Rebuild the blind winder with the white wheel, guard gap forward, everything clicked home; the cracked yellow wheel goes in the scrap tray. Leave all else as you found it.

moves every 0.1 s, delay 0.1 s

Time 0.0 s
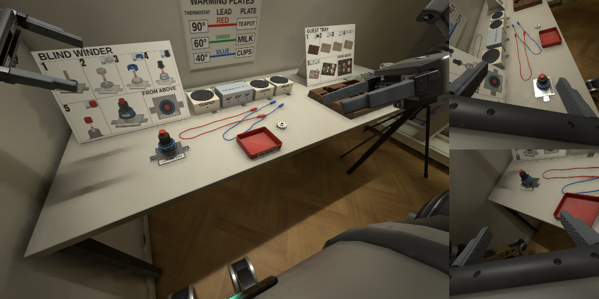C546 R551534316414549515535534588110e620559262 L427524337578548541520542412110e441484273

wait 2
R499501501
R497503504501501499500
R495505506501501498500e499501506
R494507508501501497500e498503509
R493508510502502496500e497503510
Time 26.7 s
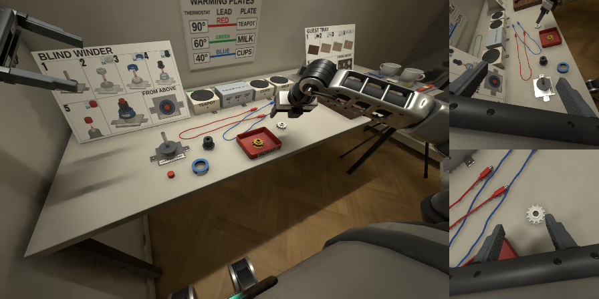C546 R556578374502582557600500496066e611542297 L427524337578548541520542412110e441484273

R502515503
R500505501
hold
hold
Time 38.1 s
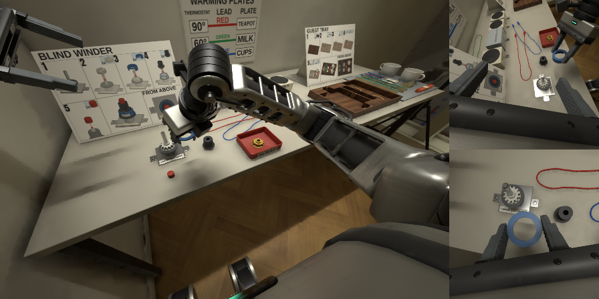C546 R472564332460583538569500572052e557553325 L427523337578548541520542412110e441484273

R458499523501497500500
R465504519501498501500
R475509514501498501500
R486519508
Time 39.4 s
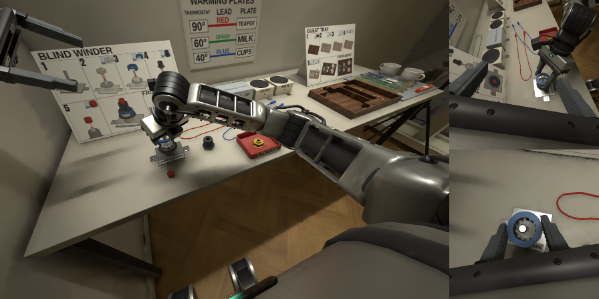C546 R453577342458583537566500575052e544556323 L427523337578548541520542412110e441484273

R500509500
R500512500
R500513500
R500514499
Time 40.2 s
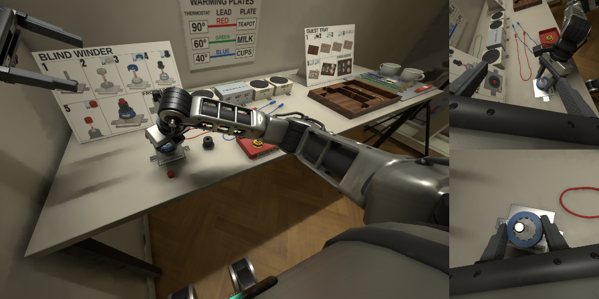C546 R453584342457582538566500575052e545560323 L427523337578548541520542412110e441484273

hold
hold
R501505500
R501499500
R500498500
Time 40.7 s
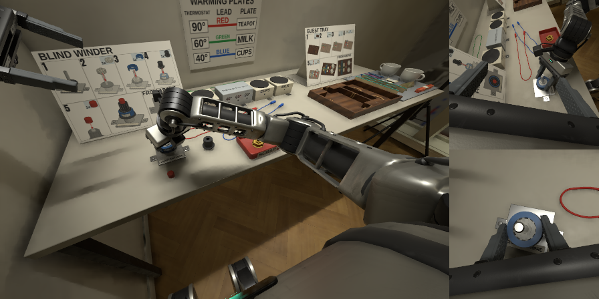C546 R453584342457582537566500575052e546560322 L427524337578548541520542412110e441484273

hold
hold
hold
R501498500500500500526
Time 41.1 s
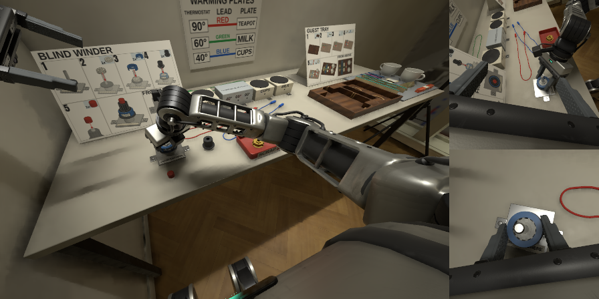C546 R453584342458583536566500575052e545559322 L427523337578548541520542412110e442484272

hold
hold
hold
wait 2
R500488499
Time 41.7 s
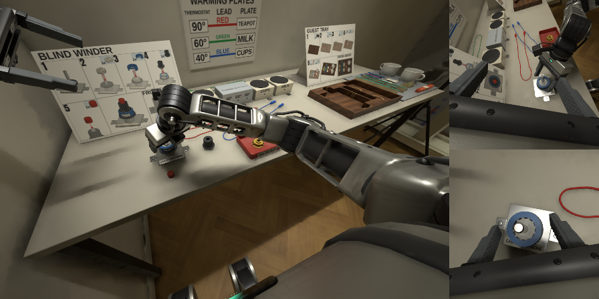C546 R453584342458583537566500575078e545559322 L427523337578548541520542412110e441484272

R501474499
R502465499
R505465499500501500480
R514472502500502500500
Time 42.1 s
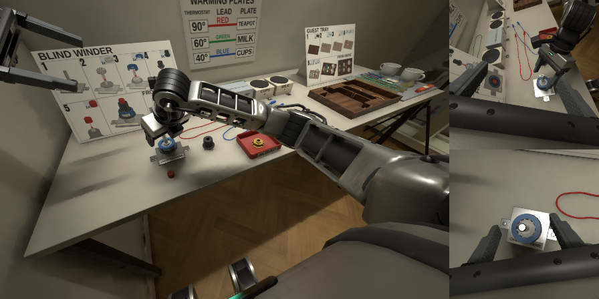C546 R454574342458583537566500575078e544555324 L427523337578548541520542412110e441484273

R525482505500504500500
R536492508501507500500
R544498510501508500500
R548503511500509500500
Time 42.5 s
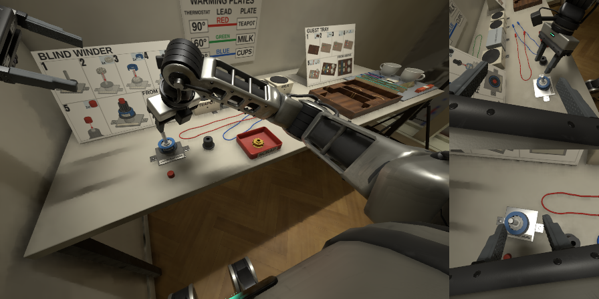C546 R464565343460583540571500571058e551551326 L427523337578548541520542412110e441484273

R548508511500509501500
R540521510500507500500
R529532508500505500500
R515533505500503500500
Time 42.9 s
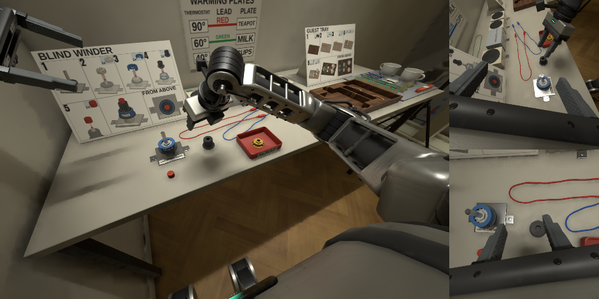C546 R483570348465582545579500562058e569554323 L427523337578548541520542412110e441484273

R505527502
R500515501
hold
hold
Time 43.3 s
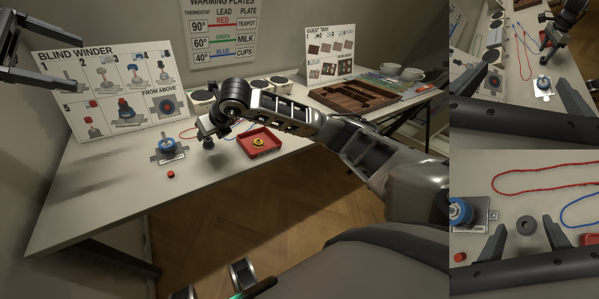C546 R487581349466582546580501559058e574559319 L427523337578548541520542412110e441484273

hold
R497509503501500499500
R495518506
R496521505
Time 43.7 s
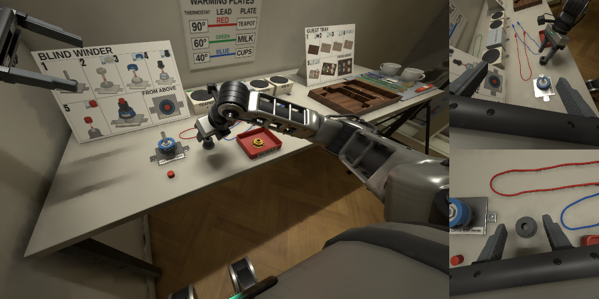C546 R486584350466582546580499559058e574559319 L427523337578548541520542412110e441484273

R499518502
R500511500
hold
R500500500
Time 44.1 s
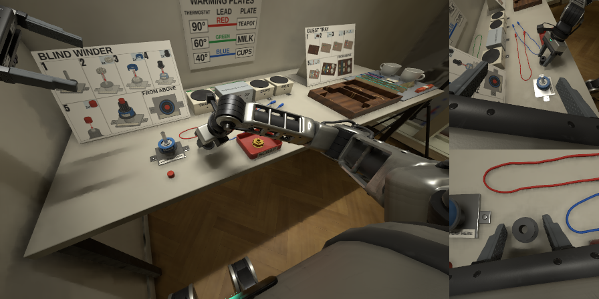C546 R486590351466582546580499559058e574562317 L427523337578548541520542412110e441484273

R500500500500500500460
R500500500500500500460
R500500500500500500460
R500500500500500500490
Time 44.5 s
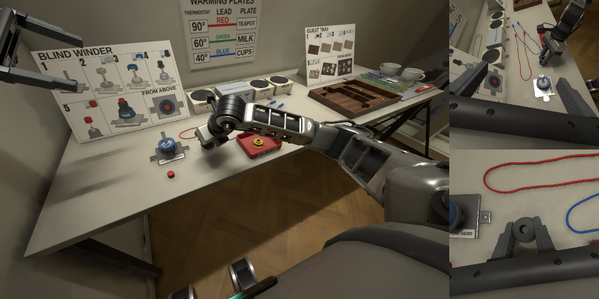C546 R486590351466582546580499559029e574562317 L427523337578548541520542412110e441484273

R500500500500500500490
R500500500500500500490
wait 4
R500488500
R500475500
R499462500
R498455499
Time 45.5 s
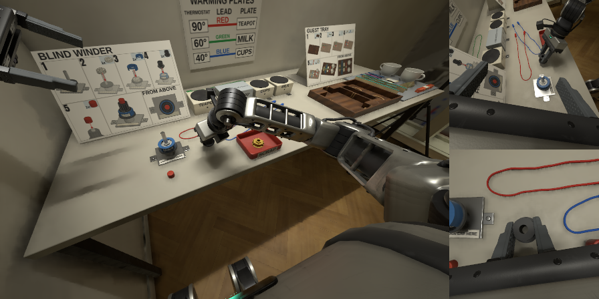C546 R486585351466582547580499559029e573560319 L427523337578548541520542412110e441484272

R492453498
R484457496
R471469492500499500500
R460481489500498500500
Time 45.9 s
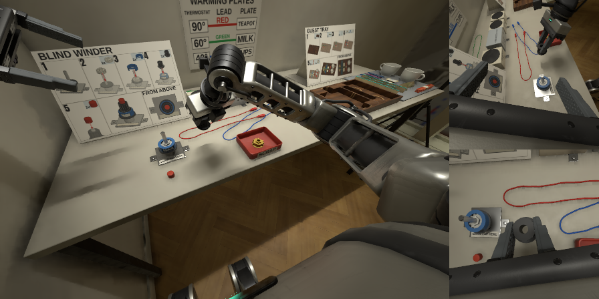C546 R482565350466582546580499560029e566552324 L427523337578548541520542412110e441484273

R454492488500497500500
R454498488500497500500
R459501488500497500500
R466503490
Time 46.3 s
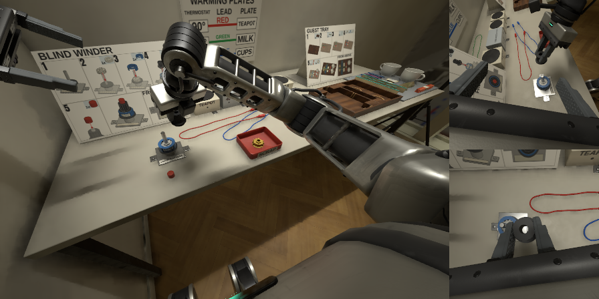C546 R464560345465582545578499562029e547548326 L427524337578548541520542412110e442484273

R478509494
R488513497500499501500
R495510499
hold
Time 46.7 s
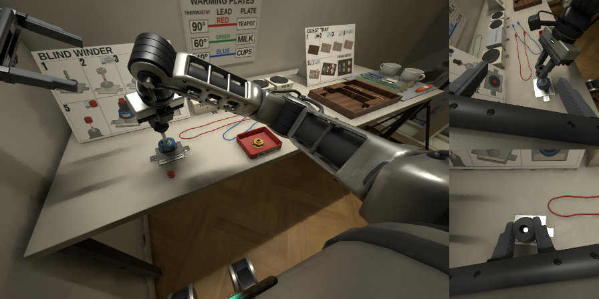C546 R453564342464582544577499564029e538548325 L427523337578548541520542412110e442484273

hold
hold
R501502500
R501505499
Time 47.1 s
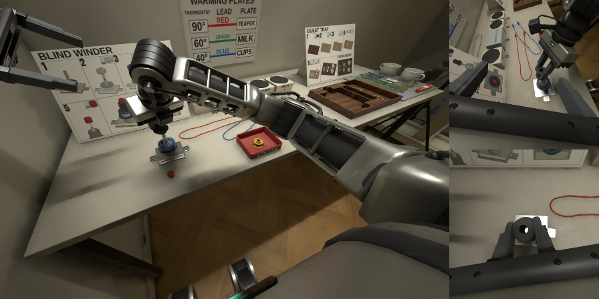C546 R453565342464582544577500564029e538549325 L427523337578548541520542412110e441484272

R501509499
R500514500
R500521500
R500525500
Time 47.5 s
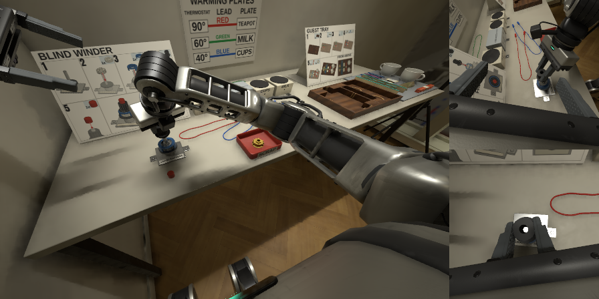C546 R453570342464582544577500564029e539551325 L427523337578548541520542412110e441484273

R500522500
R500516500
R500508500
hold
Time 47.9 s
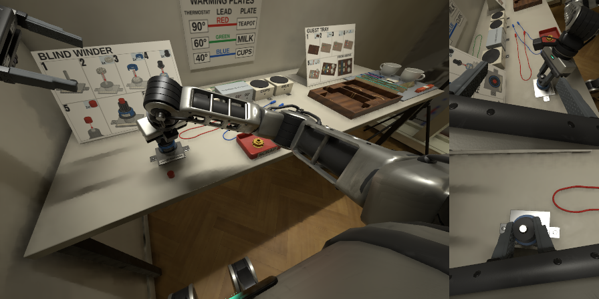C546 R453578342463582544577500564029e541556323 L427523337578548541520542412110e441484273

hold
R500502500500500500529
hold
hold
hold
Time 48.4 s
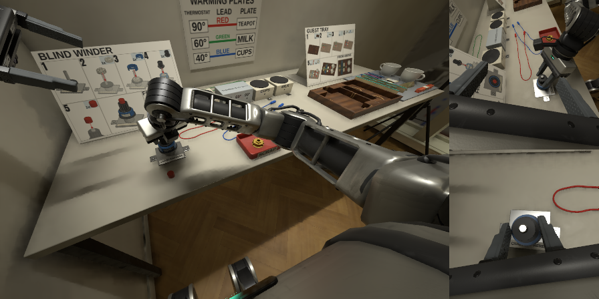C546 R453578342463582544577500564057e541556323 L427524337578548541520542412110e441484273

hold
hold
R501487499
R502475498
R503470493500498500500
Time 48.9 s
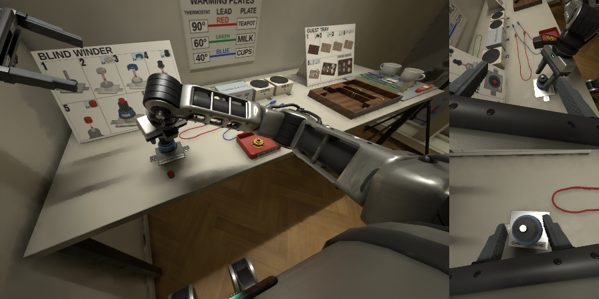C546 R453575342463582544577500564058e541555323 L427524337578548541520542412110e441484272

R505473486499496500488
R509482476499493500500
R512494466500489499500
R513506459500487499500
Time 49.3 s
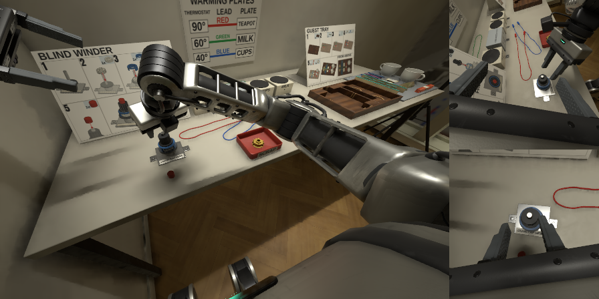C546 R456565334460582540571500570046e542551325 L427523337578548541520542412110e441484273

R513516459499487500500
R510530469499490500500
R506540482500494500500
R501538492500497500500
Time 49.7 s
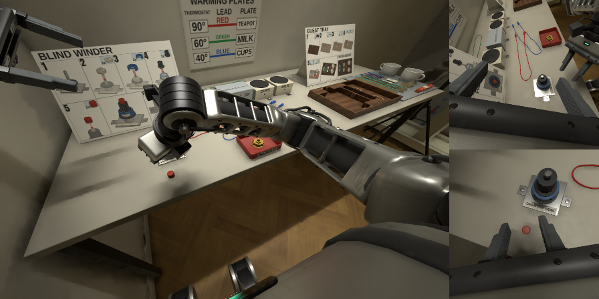C546 R461572320454582534559500580046e548556324 L427523337578548541520542412110e441484273

R500529498
R500515500
R500505500
hold
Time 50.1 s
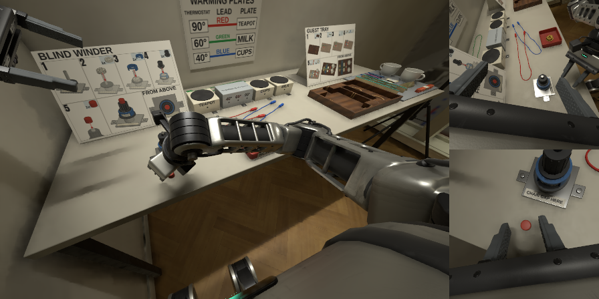C546 R461585318453582532557500582046e551563321 L427523337578548541520542412110e441484272

hold
R497509502
R494518504
R495520503
R498516502
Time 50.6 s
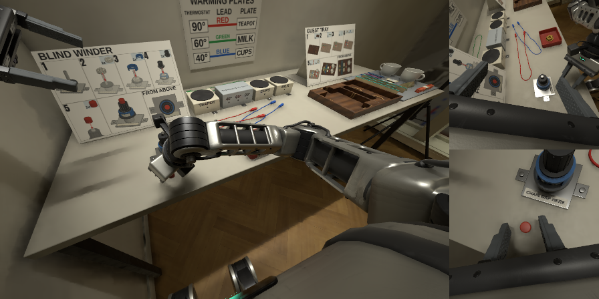C546 R460588319453582532557500582046e551564320 L427523337578548541520542412110e441484273

R499509501
hold
hold
R500500499500500500460
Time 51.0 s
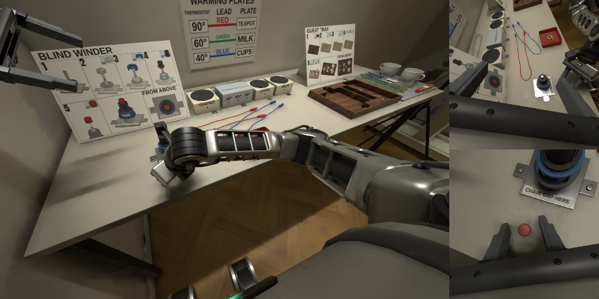C546 R459593319453582532557500582046e552566319 L427523337578548541520542412110e441484272

R501500500500500500460
R500500500500500500466
R500500500
hold
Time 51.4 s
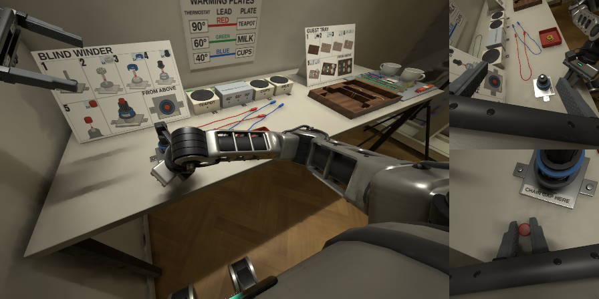C546 R459593319453582532557500582019e552566319 L427523337578548541520542412110e441484273

hold
R500488500
R500474500
R499462500
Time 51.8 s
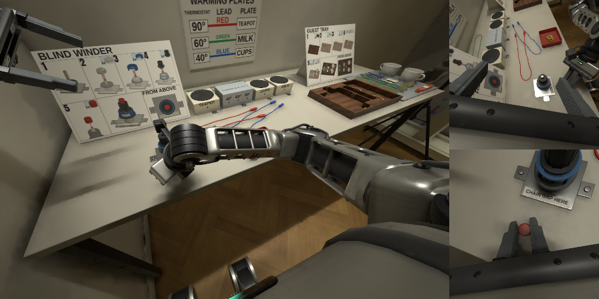C546 R459589319453582532557500582019e552566319 L427524337578548541520542412110e441484272

R499455501
R497453508500501500500
R495457516500503499500
R492469529500504499500
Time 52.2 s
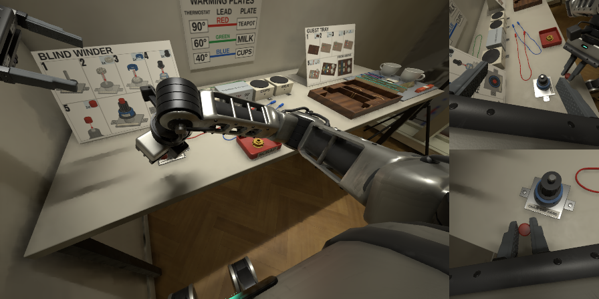C546 R458571321454582533558500581019e547557323 L427523337578548541520542412110e441484273

R489482539500506500500
R489492540500506501500
R491500534500505501500
R493508524501504501500
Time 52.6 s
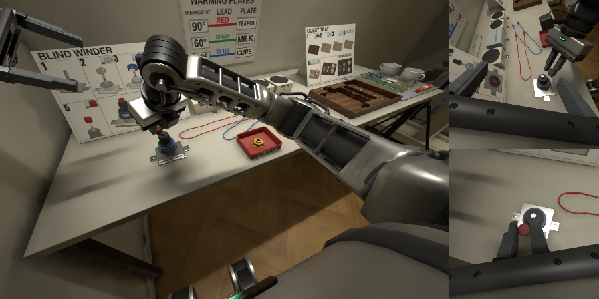C546 R454564337457583536564500576019e542550325 L427524337578548541520542412110e442484272

R496513514501502500500
R499510506
R500503502
hold
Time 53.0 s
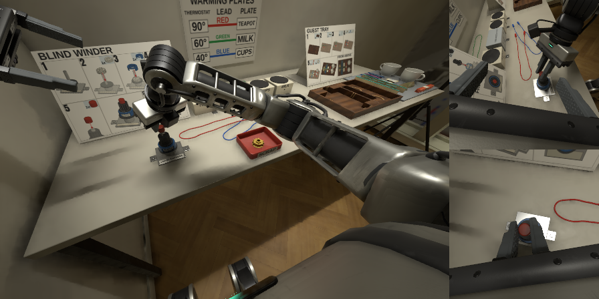C546 R453567342458583537566500575019e542550325 L427523337578548541520542412110e441484272

hold
R500502500
R500505500500501500500
R500509500
R500511500
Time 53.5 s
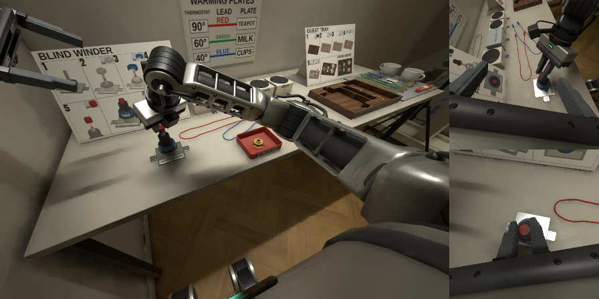C546 R453568342458583538567500574019e542551325 L427523337578548541520542412110e441484273

R500512500
R500512500
R500510500
hold
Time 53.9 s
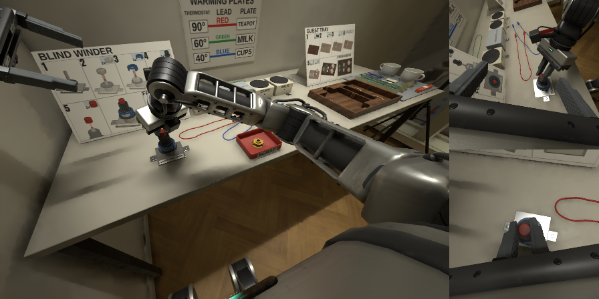C546 R452571342457582539567500574019e543553325 L427523337578548541520542412110e441484273

hold
R500504500
R500499500
R500498500
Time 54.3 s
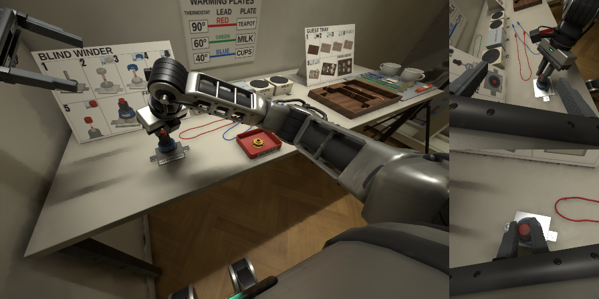C546 R453571342458582538567500574019e543553325 L427524337578548541520542412110e441484273

hold
hold
hold
R500497500500500500527
hold
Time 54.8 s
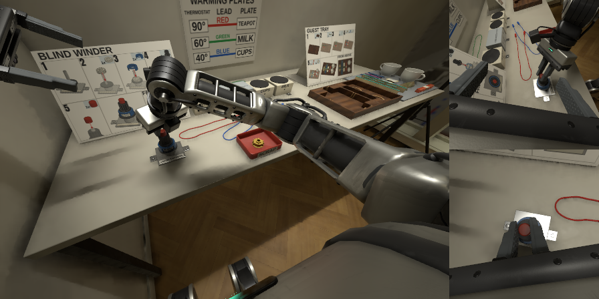C546 R453571342458583538567500574019e543552325 L427523337578548541520542412110e441484272

hold
hold
hold
hold
R502487497501500501500
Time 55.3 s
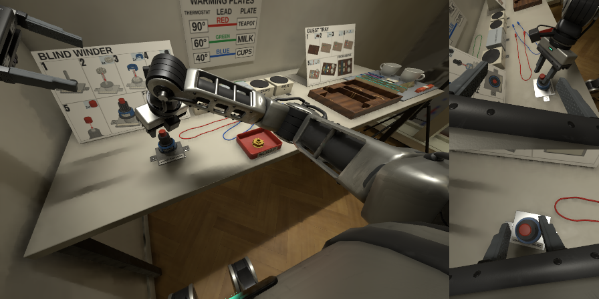C546 R453570342458583538567500574046e543552325 L427523337578548541520542412110e441484273

R506471495502500502534
R511458491505500506500
R513453489508500509500
R512458489509500510500
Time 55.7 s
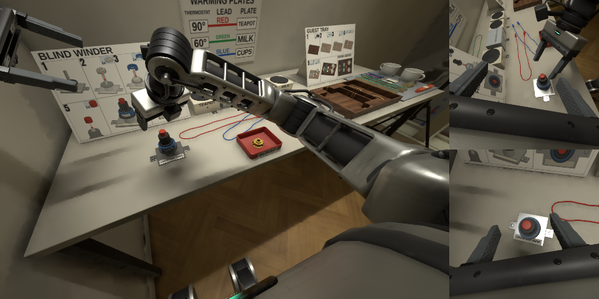C546 R455560340454579541567500574080e544548326 L427524337578548541520542412110e442484273

R510469492507500508500
R505484496504500504500
R501495499
hold
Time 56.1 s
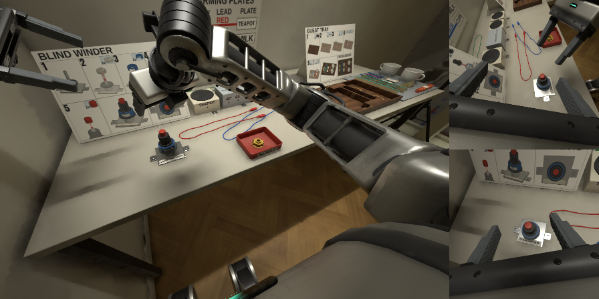C546 R459546336446569549567500574080e548545327 L427523337578548541520542412110e441484273

hold
hold
hold
hold
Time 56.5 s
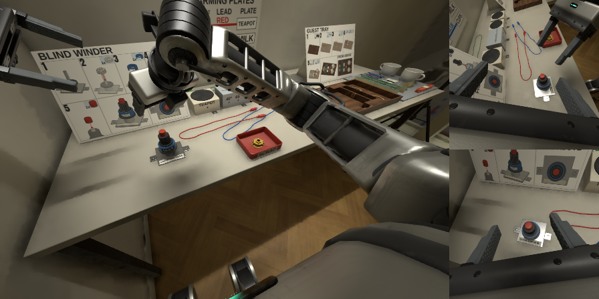C546 R459546336446569549567500574080e548545327 L427523337578548541520542412110e441484273

hold
hold
hold
hold
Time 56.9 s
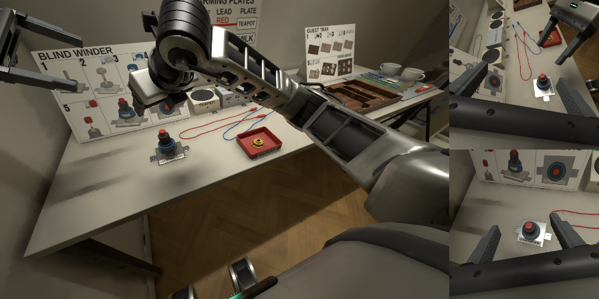C546 R459546336446569549567500574080e548545327 L427523337578548541520542412110e441484273

done
